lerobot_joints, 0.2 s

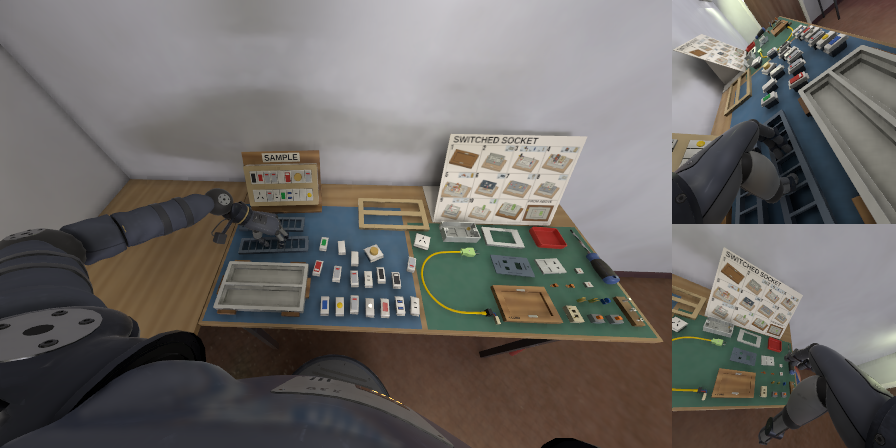R joints 88 112 -69 129 -97 73 -146, 359 -471 351, 0 0 -100, 97 -25 0, 96, tips 15 -12 123, 21 106 124, 4 106 125, -13 107 122, -28 104 102. L joints 42 64 -68 88 109 -48 -72, 464 311 18, 1 -1 -100, -27 96 -1, 30, tips 15 -24 124, 24 -70 125, 6 -68 124, -10 -40 66, -21 -39 60. Torso joints 754. Base. Camera 121 16 657, 59 14 -80, 23 -97 0
{"right_j1.pos": 88.2, "right_j2.pos": 111.7, "right_j3.pos": -69.2, "right_j4.pos": 129.1, "right_j5.pos": -97.4, "right_j6.pos": 73.1, "right_j7.pos": -146.2, "right_grip.pos": 100, "right_thumb_x.pos": 15.0, "right_thumb_y.pos": -12.0, "right_thumb_z.pos": 123.1, "right_index_x.pos": 21.1, "right_index_y.pos": 105.6, "right_index_z.pos": 124.2, "right_middle_x.pos": 4.0, "right_middle_y.pos": 106.3, "right_middle_z.pos": 125.3, "right_ring_x.pos": -12.5, "right_ring_y.pos": 106.7, "right_ring_z.pos": 121.6, "right_little_x.pos": -28.1, "right_little_y.pos": 104.4, "right_little_z.pos": 102.2, "left_j1.pos": 41.5, "left_j2.pos": 63.9, "left_j3.pos": -68.0, "left_j4.pos": 87.5, "left_j5.pos": 108.9, "left_j6.pos": -48.3, "left_j7.pos": -72.4, "left_grip.pos": 31, "left_thumb_x.pos": 15.3, "left_thumb_y.pos": -23.9, "left_thumb_z.pos": 123.9, "left_index_x.pos": 23.6, "left_index_y.pos": -70.0, "left_index_z.pos": 125.4, "left_middle_x.pos": 6.0, "left_middle_y.pos": -67.7, "left_middle_z.pos": 124.0, "left_ring_x.pos": -9.9, "left_ring_y.pos": -40.3, "left_ring_z.pos": 66.1, "left_little_x.pos": -21.4, "left_little_y.pos": -39.0, "left_little_z.pos": 59.7, "t1.pos": 754.0, "forward.pos": 0.0, "left.pos": 0.0, "turn_left.pos": 0.0}

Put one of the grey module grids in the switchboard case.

{"right_j1.pos": 88.2, "right_j2.pos": 111.4, "right_j3.pos": -69.1, "right_j4.pos": 129.0, "right_j5.pos": -97.5, "right_j6.pos": 73.3, "right_j7.pos": -146.0, "right_grip.pos": 100, "right_thumb_x.pos": 14.9, "right_thumb_y.pos": -12.0, "right_thumb_z.pos": 123.1, "right_index_x.pos": 21.1, "right_index_y.pos": 105.6, "right_index_z.pos": 124.3, "right_middle_x.pos": 3.9, "right_middle_y.pos": 106.3, "right_middle_z.pos": 125.3, "right_ring_x.pos": -12.6, "right_ring_y.pos": 106.7, "right_ring_z.pos": 121.6, "right_little_x.pos": -28.2, "right_little_y.pos": 104.3, "right_little_z.pos": 102.2, "left_j1.pos": 41.5, "left_j2.pos": 63.6, "left_j3.pos": -68.2, "left_j4.pos": 87.2, "left_j5.pos": 108.6, "left_j6.pos": -48.4, "left_j7.pos": -72.3, "left_grip.pos": 33, "left_thumb_x.pos": 15.3, "left_thumb_y.pos": -23.9, "left_thumb_z.pos": 124.9, "left_index_x.pos": 23.8, "left_index_y.pos": -69.6, "left_index_z.pos": 124.7, "left_middle_x.pos": 6.0, "left_middle_y.pos": -70.7, "left_middle_z.pos": 126.0, "left_ring_x.pos": -10.0, "left_ring_y.pos": -40.5, "left_ring_z.pos": 66.2, "left_little_x.pos": -21.1, "left_little_y.pos": -39.7, "left_little_z.pos": 59.5, "t1.pos": 753.6, "forward.pos": 0.0, "left.pos": 0.0, "turn_left.pos": 0.0}
